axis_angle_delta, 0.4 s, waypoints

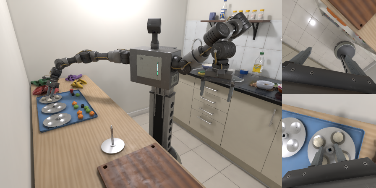R 517 -765 52, 49 5 -87, 10 -100 0, 35. L 387 528 320, 0 0 -100, 0 -100 0, 110. Base. Camera 1187 655 643, -76 -52 -39, -57 82 0

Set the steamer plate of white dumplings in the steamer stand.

right position: 0.0 0.1 -2.0; rotation: 0.50 -0.57 -0.65 0.1
left position: 0.0 0.0 0.0
